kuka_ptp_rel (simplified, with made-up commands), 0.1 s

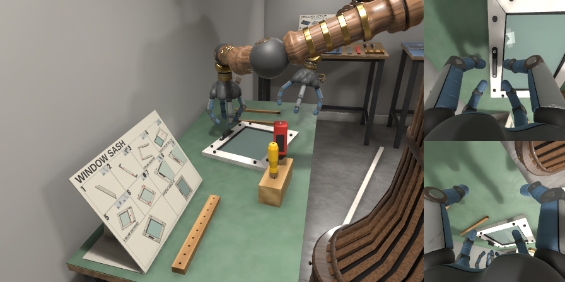R joints 89 81 -132 139 43 -54 -22, 408 -311 79, 23 20 -95, 6 97 22, 149, tips 0 -84 179, 85 0 179, 0 84 179, -84 0 179. L joints 9 69 -92 74 70 -82 91, 706 -95 95, 0 0 -100, -91 -42 0, 58, tips 0 39 179, 39 0 179, 0 -39 179, -39 0 179. Torso joints 467. Base. Camera 442 1147 653, 23 -86 -46, -97 -23 -6

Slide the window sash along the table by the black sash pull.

R: GRIP(149.3)
L: PTP_REL {A1 -0.10, A2 -0.65, A3 -0.23, A4 -0.85, A5 -0.40, A6 0.59, A7 -1.06}
L: GRIP(52.3)
L: SET_thumb({thumb_x 0.0, thumb_y -4.4, thumb_z 0.0})
L: SET_index({index_x -5.1, index_y 0.0, index_z 0.0})
L: SET_middle({middle_x 0.0, middle_y 4.1, middle_z 0.0})
L: SET_ring({ring_x 4.1, ring_y 0.0, ring_z 0.0})
